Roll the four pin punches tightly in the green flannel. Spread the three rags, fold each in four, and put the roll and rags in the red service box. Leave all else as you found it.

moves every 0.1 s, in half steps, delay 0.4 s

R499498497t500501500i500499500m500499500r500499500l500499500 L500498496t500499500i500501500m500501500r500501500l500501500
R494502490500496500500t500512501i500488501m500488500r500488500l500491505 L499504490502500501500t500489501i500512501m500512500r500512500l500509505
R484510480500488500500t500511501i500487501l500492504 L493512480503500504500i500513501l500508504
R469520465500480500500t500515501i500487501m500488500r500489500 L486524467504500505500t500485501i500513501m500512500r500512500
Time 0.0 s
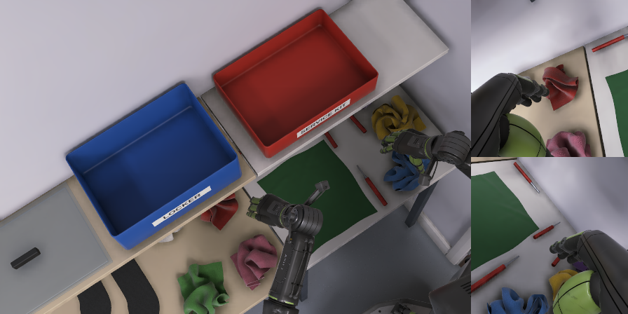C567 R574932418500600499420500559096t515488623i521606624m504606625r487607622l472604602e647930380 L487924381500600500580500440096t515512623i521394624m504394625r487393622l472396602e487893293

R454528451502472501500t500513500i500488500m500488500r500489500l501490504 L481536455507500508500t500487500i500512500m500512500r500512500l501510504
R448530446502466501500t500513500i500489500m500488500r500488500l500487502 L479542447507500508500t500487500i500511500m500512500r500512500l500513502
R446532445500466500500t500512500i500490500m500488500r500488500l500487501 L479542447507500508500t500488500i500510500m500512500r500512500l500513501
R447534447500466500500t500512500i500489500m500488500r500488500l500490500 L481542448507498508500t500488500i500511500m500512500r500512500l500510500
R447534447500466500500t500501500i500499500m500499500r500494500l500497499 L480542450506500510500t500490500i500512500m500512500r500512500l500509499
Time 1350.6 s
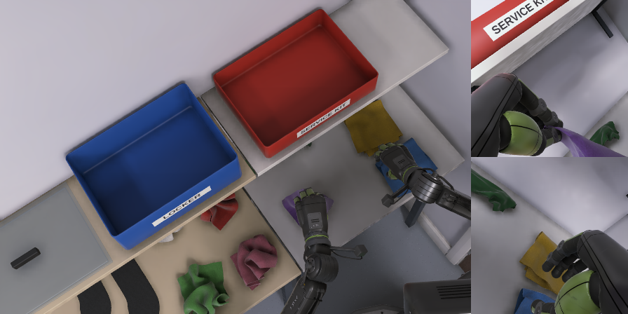C567 R564955423490597522455476586037t515521625i521573626m504573625r488573622l472575609e649931361 L513918391494575566506566425000t514461625i522451625m503452625r488453622l472451609e481935283

L511444497517490503500
L508454498514490503500
L505468498508494502500
L501480498504498500500
L499492497
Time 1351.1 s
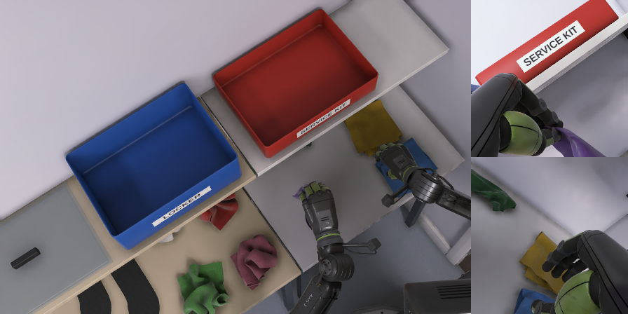C567 R564955423490597522455476586037t515521625i521573626m504573625r488573622l472575609e649932361 L516901391484562577513578439000t514461625i522451625m503452625r488453622l472451609e489937290

hold
hold
hold
hold
hold
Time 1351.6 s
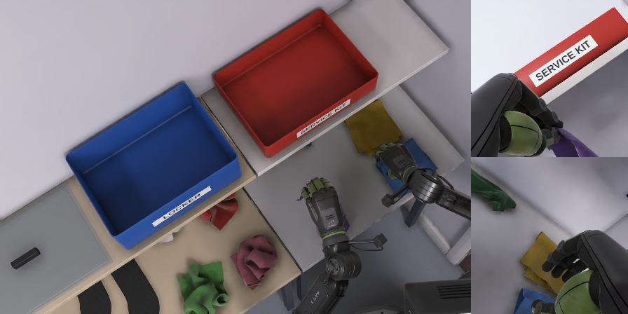C567 R564955423490597522455476586037t515521625i521573626m504573625r488573622l472575609e649932361 L517895391480557579514582444000t514461625i522451625m503452625r488453622l472451609e493937294

hold
hold
hold
hold
hold
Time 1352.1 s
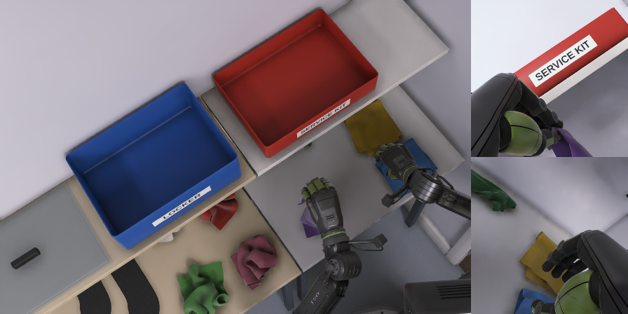C567 R564955423490597522455476586037t515521625i521573626m504573625r488573622l472575609e649932361 L517895391480557579514582444000t514461625i522451625m503452625r488453622l472451609e493937293

hold
hold
hold
hold
hold
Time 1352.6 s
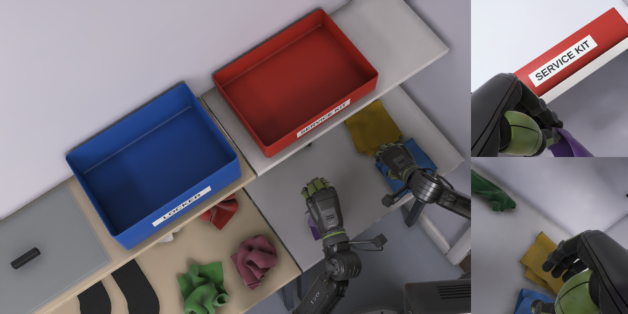C567 R564955423490597522455476586037t515521625i521573626m504573625r488573622l472575609e649932361 L517895391480557579514582444000t514461625i522451625m503452625r488453622l472451609e493937293

hold
hold
hold
hold
hold
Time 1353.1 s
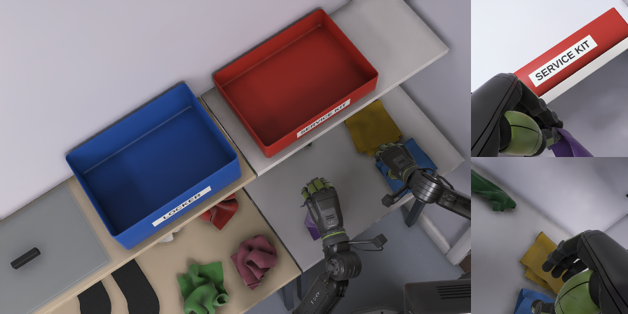C567 R564955423490597522455476586037t515521625i521573626m504573625r488573622l472575609e649932361 L517895391480557579514582444000t514461625i522451625m503452625r488453622l472451609e493937293

hold
hold
hold
hold
hold
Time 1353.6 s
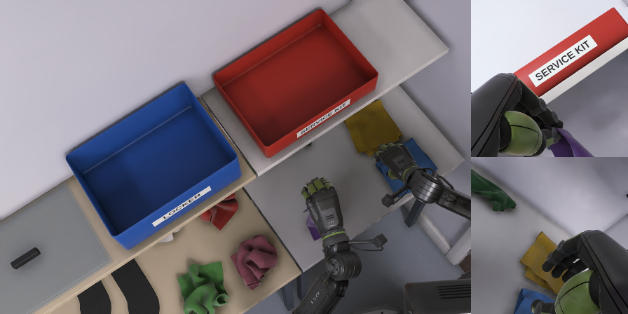C567 R564955423490597522455476586037t515521625i521573626m504573625r488573622l472575609e649932361 L517895391480557579514582444000t514461625i522451625m503452625r488453622l472451609e493937293

hold
hold
hold
R498496495497500505500t500495500i500505500m500505500r500505500l500505500 L497496496500502500500e480490503
R496494491494502510500 L497492496497508501500e463480505
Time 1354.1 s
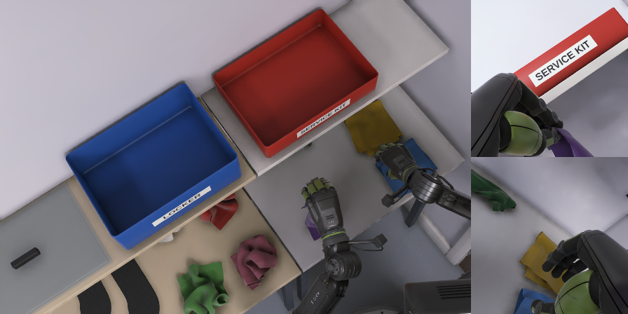C567 R564955423490597522455476586037t515521625i521573626m504573625r488573622l472575609e649932361 L517895391480557579514582444000t514461625i522451625m503452625r488453622l472451609e493937293

R492494486490504513500 L496490495496512500500e460478503
R489492482488504518500 L495490497494516499500
R489492482487504520500 L495488497494518499500
R491492483487504520500 L496488495494518499500
R491494483487506520500 L496488495493518501500
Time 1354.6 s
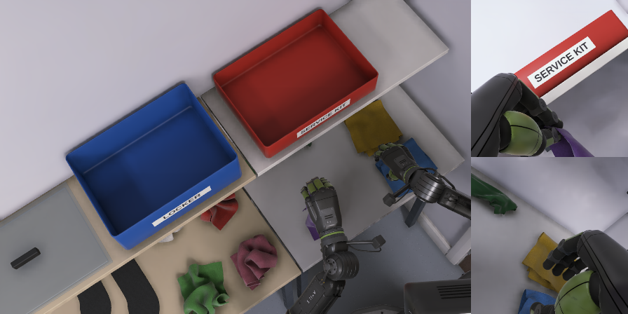C567 R564955422486597519457476587044t515518625i521576626m504576625r488577622l472579610e649932360 L517895391482558579512581443000t514461625i522451625m503452625r488453622l472451609e489935294

R489494482487506520500 L495488497493518501500
R490494481487504520500 L495488497492518498500
R492492482486504522500 L495488497492516498500
R492492482487504523500 L497488498493516501500
R494492483488504521500 L497492498493518501500
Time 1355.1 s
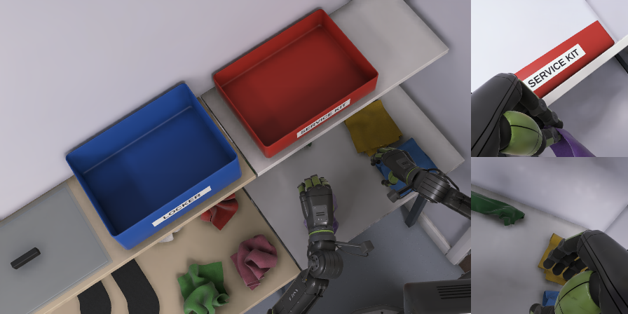C567 R560953417467594507466481592046t515516625i521578626m504578625r488578622l472580609e649933356 L516892391496564577502577436000t514461625i522451625m503452625r488453622l472451609e478929294

R495492484490504522500 L497492498493518501500
R495492484491502520500 L497492498495516502500
R497494489493502512500 L497494498497510501500
hold
R501498498
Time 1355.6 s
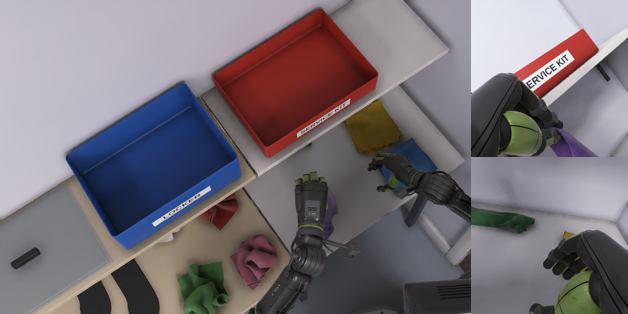C567 R558951412449586497473487595046t515516625i521578626m504578625r488578622l472580609e650935351 L516890391509570571491572431000t513460625i522451625m503452626r488453622l472451609e469920293

hold
hold
hold
L502498497
L502500497
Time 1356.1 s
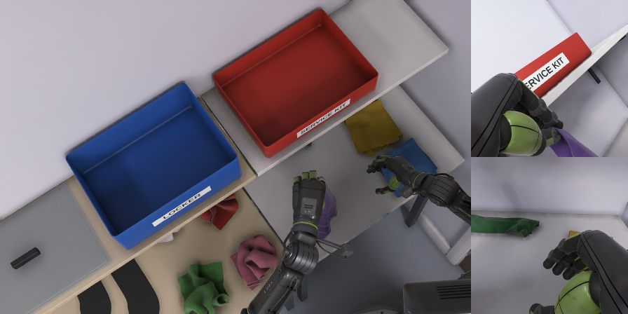C567 R557951411443582494475489596046t515516625i521578626m504578625r488578622l472580609e651936348 L515890391512571569486570430000t513460625i522451625m503452626r488453622l472451609e465916293

hold
hold
hold
hold
R499496490497500510500 L498496499496508503500
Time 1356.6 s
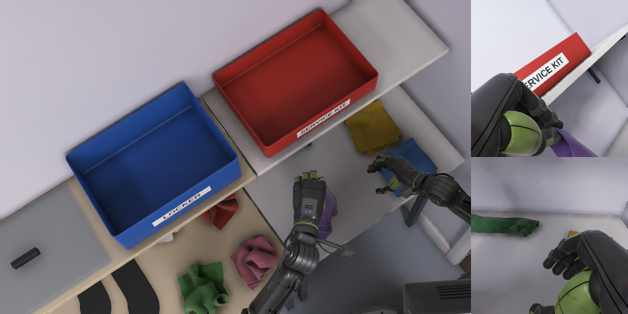C567 R557951411443582494475489596046t515516625i521578626m504578625r488578622l472580609e651936348 L516890391512571569486570430000t513460625i522451625m503452626r488453622l472451609e465916293

R495494484493502521500 L496492500492516502500
R495494481491502525500 L496492500492518502500
R495492481489502524500 L498494499492518502500
R496492482490504522500 L498494499492518502500
R496494482490504522500 L497494501494518503500
R496494482489502524500 L498496499494518503500
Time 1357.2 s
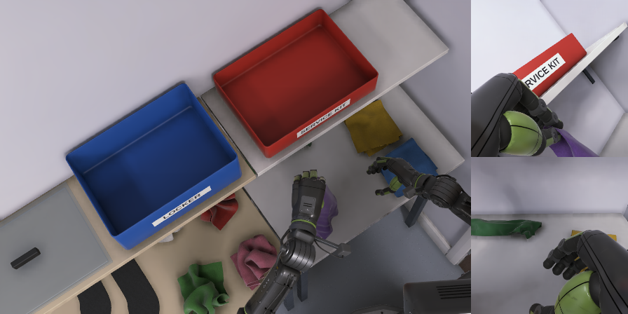C567 R557950410439579493476490596047t515516625i521578626m504578625r488578622l472580609e652936345 L516890391514573567483569429000t513460625i522451625m503452626r488453622l472451609e462913293

R495494484491500525500 L498496499492518502500
R495496484492500523500 L499494502492518502500
R495496484492500523500 L499494502494518503500
R495498484492500523500 L498496499495516502500
R497498485492500523500 L498496499493516501500
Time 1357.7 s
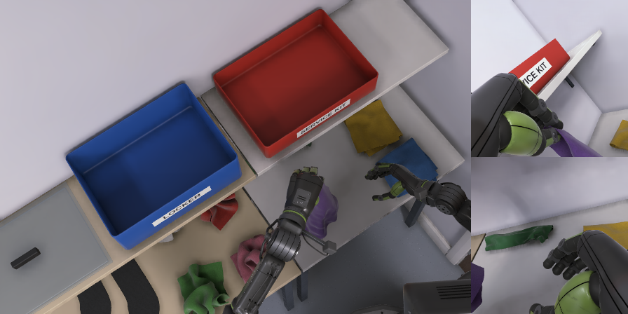C567 R555948405423562488480494598047t515516625i521578626m504578625r488578622l472580609e654937338 L515889392523578558469563428000t513460625i521452625m503452626r488453622l472451609e457904293

R496496486494500519500 L500496500495514502500
R498498492497500514500 L500494500496510503500
hold
Le497492501
hold
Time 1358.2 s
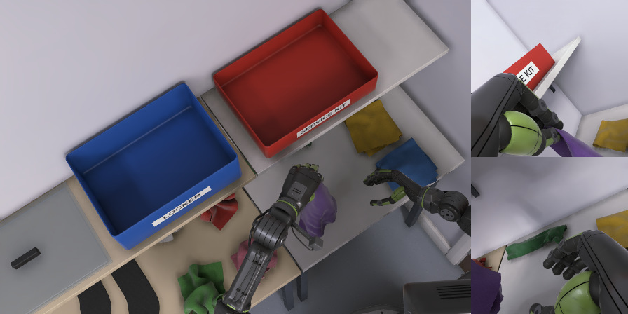C567 R553947400410540484482499598047t515516625i521578626m504578625r488578622l472580609e657936334 L515889392530583547455556431000t513460625i521452625m503452626r488453622l472451609e455898295

L500498496
hold
hold
hold
hold
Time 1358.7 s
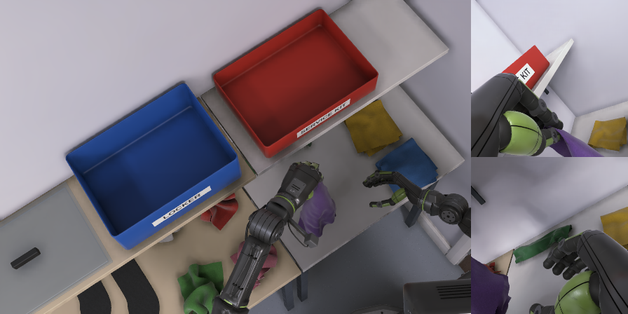C567 R553947400408534483482500598047t515516625i521578626m504578625r488578622l472580609e659935334 L515888392531584544451554432000t513460625i521452625m503452626r488453622l472451609e455896296

hold
hold
hold
hold
hold
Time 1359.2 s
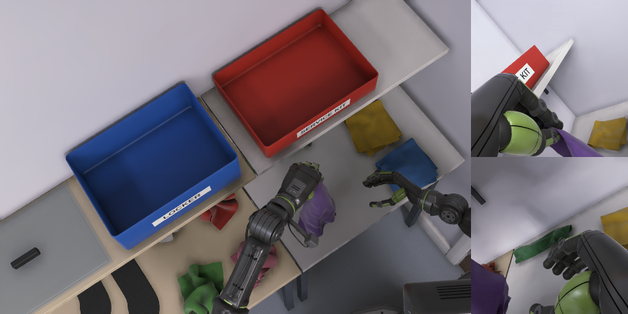C567 R553947400408534483482500598047t515516625i521578626m504578625r488578622l472580609e659935334 L515888392531584544451554432000t513460625i521452625m503452626r488453622l472451609e455896296

L501498494499506502500
L502498492498512503500
L503496490495516504500
L503496486494520506500
L504498484494522506500
L503498486494522506500
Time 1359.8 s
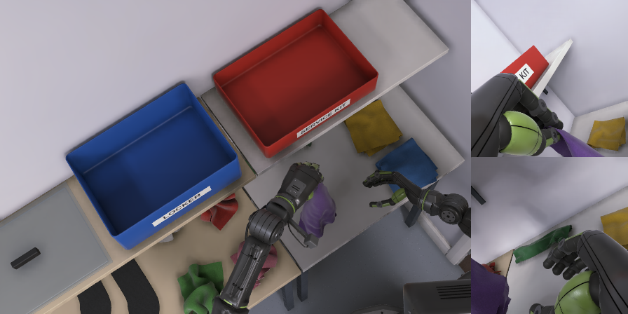C567 R552947400408534483482500598047t515516625i521578626m504578625r488578622l472580609e659935334 L515889392532584543450554432000t513460625i521452625m503452626r488453622l472451609e455896296

L505496487494522506500
L506496485494522506500
L504498484494520506500
L504498484494520506500
L503498486495522509500
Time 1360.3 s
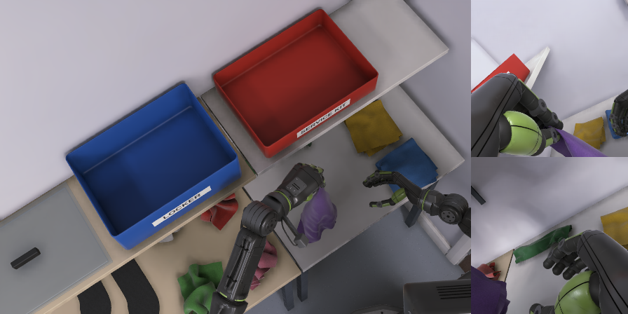C567 R552947400408534483482500598047t515516625i521578626m504578625r488578622l472580609e659935334 L516889389534588533435547440000t512460625i521452625m503451626r488453622l472451609e456894299

L505496487495522509500
L505496487496522507500
L505498487496522507500
L505498487498522508500
L505498487498522508500
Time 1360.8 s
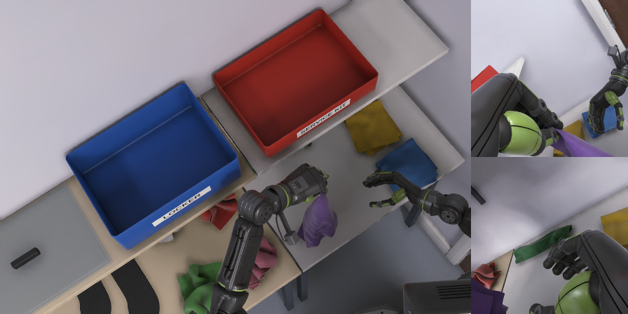C567 R552947400408534483482500598047t515516625i521578626m504578625r488578622l472580609e659935334 L517889385534592521422540453000t512460625i521452625m502451626r488453622l472451609e458891304

L505498487498522508500
L505496487500520509500
L503496486500520509500
L503498486498522508500
L505498487498522508500
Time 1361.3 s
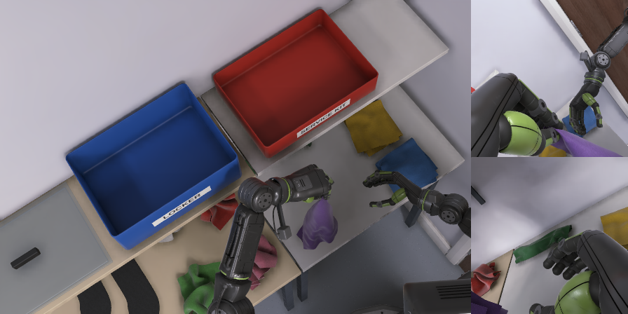C567 R553947400408534483482500598047t515516625i521578626m504578625r488578622l472580609e659935334 L518889381530595511411533469000t512460625i521452625m502451626r488453622l472451609e460888310

L505498487500522509500
L505496487500522509500
L505496487497522510500
L505498487497520510500
L505498487500520509500e509482512
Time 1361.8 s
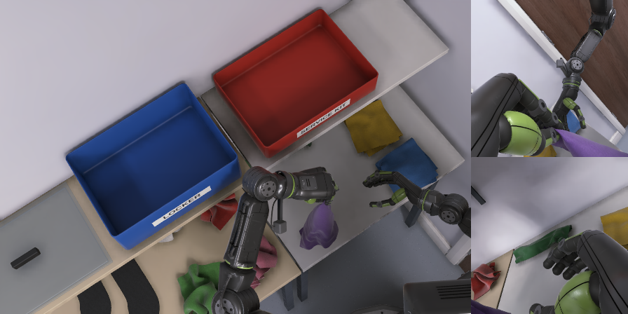C567 R553947400408534483482500598047t515516625i521578626m504578625r488578622l472580609e659935334 L519889378524597504404525488000t511459625i521453625m502451626r488453622l472451609e463884315

L502498488501518507500
L501498489500512504500
L501498494499506502500
hold
hold
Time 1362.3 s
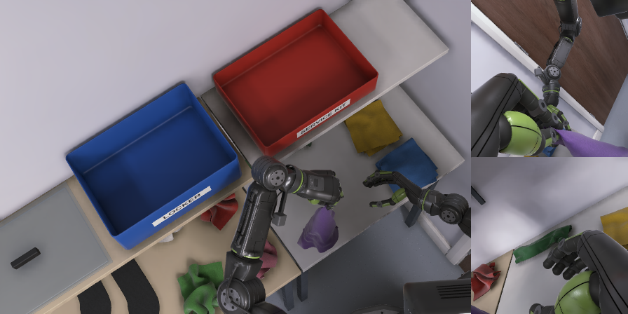C567 R553947400408534483482500598047t515516625i521578626m504578625r488578622l472580609e659935334 L520889375516599499402516508000t511459625i521453625m502450626r488453622l472451609e467880320

hold
hold
hold
L497498496
hold
